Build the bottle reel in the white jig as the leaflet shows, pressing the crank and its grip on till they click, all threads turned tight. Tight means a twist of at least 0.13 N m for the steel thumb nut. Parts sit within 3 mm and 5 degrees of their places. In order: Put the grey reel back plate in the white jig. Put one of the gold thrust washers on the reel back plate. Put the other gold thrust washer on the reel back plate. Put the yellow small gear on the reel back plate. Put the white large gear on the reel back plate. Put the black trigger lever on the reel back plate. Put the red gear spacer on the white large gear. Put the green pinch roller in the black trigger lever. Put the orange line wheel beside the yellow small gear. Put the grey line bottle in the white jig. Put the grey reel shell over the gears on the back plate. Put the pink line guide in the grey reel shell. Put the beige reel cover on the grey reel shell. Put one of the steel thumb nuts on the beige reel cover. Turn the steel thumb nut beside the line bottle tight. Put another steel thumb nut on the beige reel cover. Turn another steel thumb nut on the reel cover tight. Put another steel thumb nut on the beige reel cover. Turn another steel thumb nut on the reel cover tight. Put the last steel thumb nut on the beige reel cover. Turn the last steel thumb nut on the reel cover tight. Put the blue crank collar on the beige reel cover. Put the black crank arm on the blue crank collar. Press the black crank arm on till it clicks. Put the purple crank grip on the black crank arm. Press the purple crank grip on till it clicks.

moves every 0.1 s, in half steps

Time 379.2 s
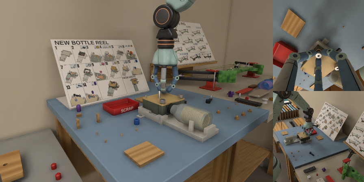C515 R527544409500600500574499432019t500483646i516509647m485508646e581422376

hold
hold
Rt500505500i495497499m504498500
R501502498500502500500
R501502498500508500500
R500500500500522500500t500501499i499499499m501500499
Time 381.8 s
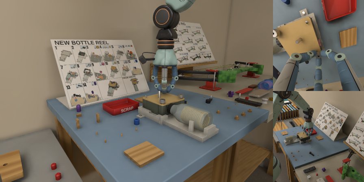C515 R527544409501600500527500596013t500486646i513508647m487508647e581422375

R500500500499618502500m504494497
R500498500500618500500
R500498500500618500500
R500500500500616500500
R500500500500616500500
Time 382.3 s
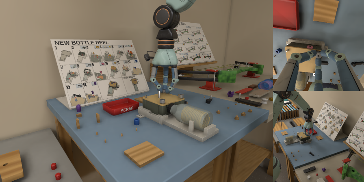C515 R527544409501600500598499517013t500485646i513507647m487507646e581422376

R500500500500608500500
R500498500500570500500
R500498500500524500500
Rt500504498i496498498
Rt500503499m503496498
Ri497499499m502497498
Rt500501500i499500500m501499500
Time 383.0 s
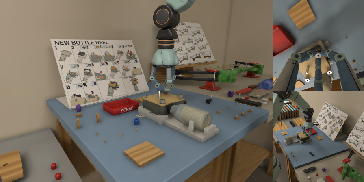C515 R527544409501600500594499466014t500485647i513507647m487507646e581422376

R500500500500492500500t500499500i501501500m499501500
R500500500500454500500t500498500i502501500m498501500
R500500500500412500500
R498500499500394500500
R499500497500390500500
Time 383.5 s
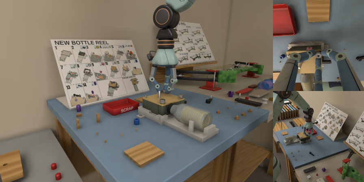C515 R527544409501600500598499521018t500483647i515509647m485508646e581422376

R501500498500390500500
R500500500502390501500
R500500500500388500500
R500500500500390500500m500501500
R500500500500390500500t500499500
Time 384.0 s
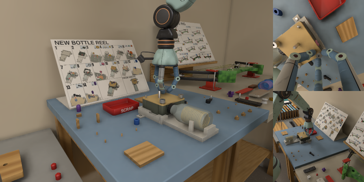C515 R527544409500600500531500595019t500483647i515509647m485508646e582422375

R500500500501390498500
R500500500501390498500
R500500500500390500500
R500500500500390500500
R500500500500390500500
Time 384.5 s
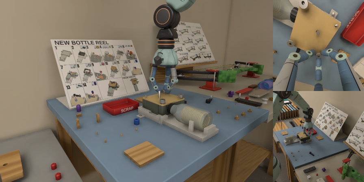C515 R527544409500600500433500574020t500482647i515509647m485509647e582422375

R500500500501390498500
R500500500501390498500
R500500500500388500500
R500500500500390500500
R500500500501392498500
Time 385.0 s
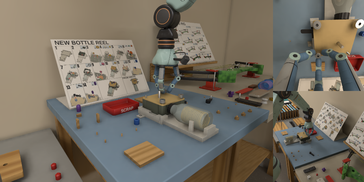C515 R527544409500600500402500478020t500482647i515509647m485509647e582422375

R500500500501390498500
R500500500500390500500
R500500500500390500500
R500500500501390498500
R500500500501390498500
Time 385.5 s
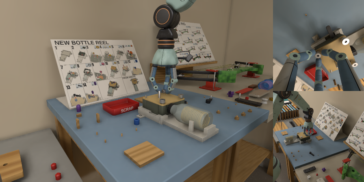C515 R527544409501600500470500405020t500482647i515509647m485509647e581422375

R500500500500390500500
R500500500500396500500
R500500500500436500500
R500500500500478500500
hold
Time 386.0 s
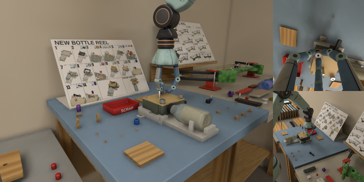C515 R527544409501600500539499408020t500482647i515509647m485509647e581422375

hold
Rt500506500i495497500m504497500
R499502502500504500500
R499502502500510500500t500506500i495497500m504497500
R500500500500520500500t500502499i498498499m501499500
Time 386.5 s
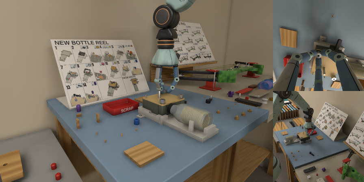C515 R527544409500600500534500406014t500485648i513508648m487508647e581422376

R500502500500554500500t500505497i493496496m505497497
R500502500500590500500t500506496i492495495m506496496
R500500500500608500500t500506497i493496496
R500500500499608502500
R500500500499610502500
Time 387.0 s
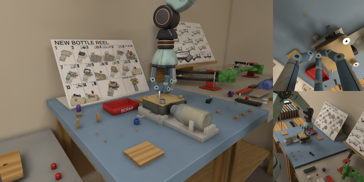C515 R527544409500600500449500414013t500485647i513507647m488508646e581422376

R501500498500608500500
R501500498500608500500
R500500500500608500500
R500500500500610500500
R500500500499610502500
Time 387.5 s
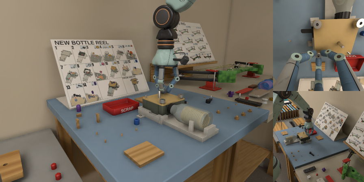C515 R527544409501600500401501489013t500485647i512507647m487508646e581422375

R501500498499610502500
R501500498499608502500
R500500500500610500500
R500500500500610500500
R498500499499610502500
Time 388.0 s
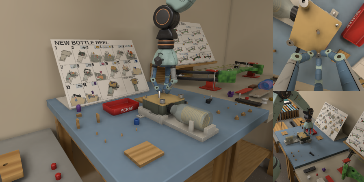C515 R527544409500600500448500586013t500486647i512507647m487508646e581422375

R500500500499610502500
R500500500499610502500
R500500500500610500500
R500498500500610500500i493497497m505495497
R500500500499608502500
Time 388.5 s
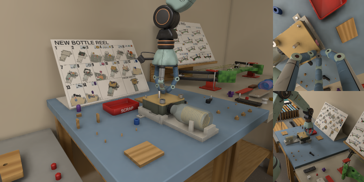C515 R527544409500600500548500588013t500486647i514507647m488508646e581422375

R500500500499610502500
R500500500500610500500i491499497m504495498
R500500500500610500500
R501500498500608500500i490502496m503492497
R501500498500610500500
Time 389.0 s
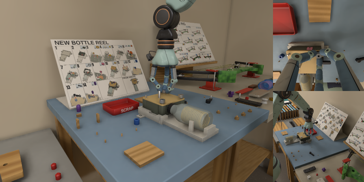C515 R527544409500600500600500504013t500486647i514505647m489510646e581422376

R501500498500600500500
R500500500500564500500
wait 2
R501500498500500500500
Rt500503499i493500498m504496498
Rt500501499i498500499m501499499
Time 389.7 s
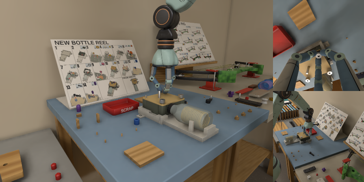C515 R527544409501600500594500466013t500486647i514505647m487507646e581422376

R501500498500492500500t500499500i501501500m499501500
R501500498500456500500t500497500i503502500m497501500
R501500498500418500500i502502500m497501500
R500500500500400500500m499500500
R500500500500398500500t500499500
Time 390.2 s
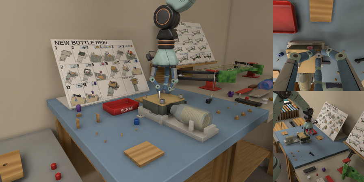C515 R527544409500600500596500527019t500483647i517507647m485508646e581422375

R500500500500398500500i500501500m500500501
R500500500500398500500i499501500
R500500500500396500500m500501500
R500500500500398500500i499501500
R500500500500398500500
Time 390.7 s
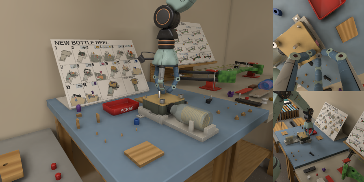C515 R527544409500600500532500595019t500482647i516509647m485509646e582422375

R500500500500406500500
R500500500500440500500
R500500500500478500500
hold
hold
Rt500506500i495497500m504498501
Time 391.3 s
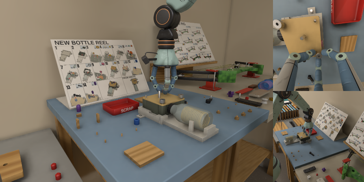C515 R527544409500600499496501600019t500482647i516509647m485509646e582422376

R499502502
Rt500506500i495497500m504497500
Rt500504498i495498497m505497497
Rt500510494i487493492m513493492
R500502500500504500500t500516490i480489486m521489486
R500500500500518500500t500518490i478487485m522488485
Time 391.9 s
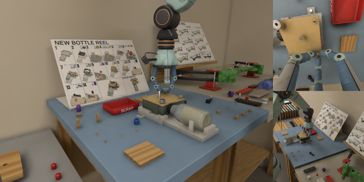C515 R527544409500600499497501600011t500487646i512507647m487507646e581422376

R500500500500534500500t500517491
R500500500500542500500m521488486
R500500500500544500500i477490486
R499500502500544500500t500511495i482494491m513490492
R500500500500544500500i482495491m513488492
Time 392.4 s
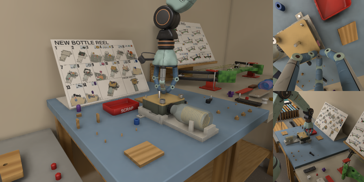C515 R527545409500600499534501594011t500488646i513504646m489509646e581423376

R500500500500544500500t500511494i482497491
R500500500500542500500m512486491
R500500500500544500500t500513493i479498490m513484490
R500500500500544500500t500514492i476498488m514481488
R500500500500544500500t500516491i474499486m515478486
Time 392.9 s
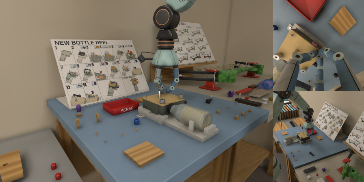C515 R527545409500600500569500572011t500488646i513501646m491512646e581423376

R502500501500540500500m514477486
R502500501500524500500i474502487m513475486
R503500499500510500500i474504488m512473486
Rt501516491i476506489
Rt501516491i476507489m512472485
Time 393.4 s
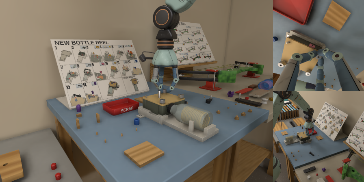C515 R526544409500600500582500557010t500488646i511499645m491513646e581423376

Rt501512494i482503492m512479489
R502500497498496499500t500504498i494501498m504494497
R502500497500494500500t500499500i501500500m499501500
R504502498500496500500t500497500i503502500m497501500
Rt500495500i504503500m495502500
R503500499500498500500t500488500i510510500m487503500
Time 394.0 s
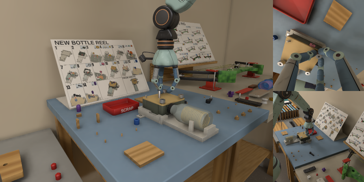C515 R527545409500600499581500559017t500485646i516499645m489515646e581423376

Rt500486500i511512501m487501501
Rt500492500i508513501m491498501
Rt500498500i502507501m497497500
Rt500504500i495501500m503495500
Ri491496500
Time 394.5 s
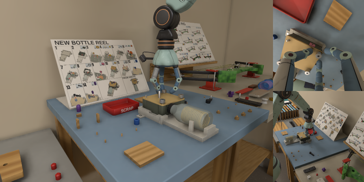C515 R527544409500600500580500560036t500474646i523513646m478515647e581423376

R498500499500496500500t500504500i496498500
R498500499500474500500t500504500i496498500m504495499
R498500499500454500500t500504500i497499500m504495499
R498500499500444500500t500499500i499500500m501497499
R500500500500442500500t500503498i495497497m506495497
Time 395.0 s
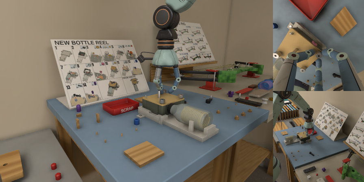C515 R527544409501600500559500581024t500480646i516510646m482511647e581423376

R500500500500444500500t500510496i487492493m514492493
R500500500500448500500t500517493i480488489m520488489
R500500500500466500500t500514494i482489489m517490490
Rt500508496i486491492m513494493
hold
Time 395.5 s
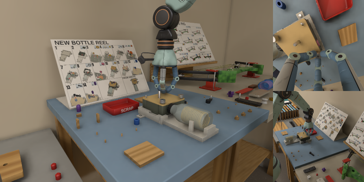C515 R527545409500600500526500597012t500486644i511507644m487506644e581423376

Rt500508496m514494493
Rt500511494i483489489m518492490
R501498498t500513493i481487486m520491487
Rt500514492i480487485m521491486
Rt500515491i479486484m522490485
R501500498t500515492
hold
R501498498500502500500
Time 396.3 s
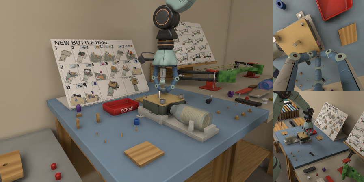C515 R527544409500600500527500596011t500486644i511507644m488506644e581423376

R501498498500516500500
R501500498500530500500
R501500498500534500500
R501500498500536500500
R501500498500538500500
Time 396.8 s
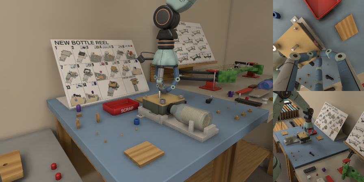C515 R527544409500600500550500587011t500486644i512506644m490508643e581422376

R500500500500538500500i477488484m519488486
R498498499500538500500
R498498499500538500500i476490484m517486487
R500498500500536500500
R500500500500534500500i474492484m515483488
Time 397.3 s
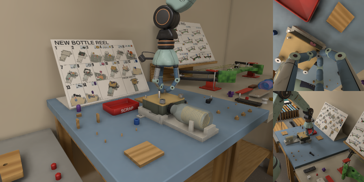C515 R527544409501600500577500564011t500486644i514504644m492510643e581422376

R500500500500522500500
Rt500515491i474493483m514482487
hold
Ri473494483
Rm514482486
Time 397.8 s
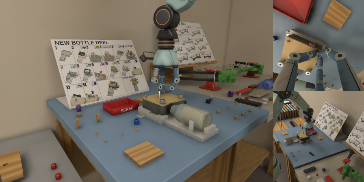C515 R527544409500600500582500557011t500486644i513505644m492509643e581422376

R498498499500510500500m513481486
R498498499500526500500
R500500500500528500500
R500500500
hold
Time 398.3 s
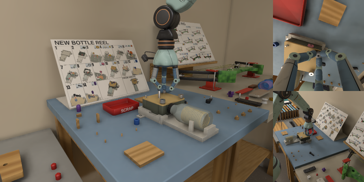C515 R527544409501600500590500544011t500486644i512506644m490508643e581422376

hold
R498498499500518500500
R498498499500532500500
R500500500500524500500t501516491i474492484m514482487
R500500500
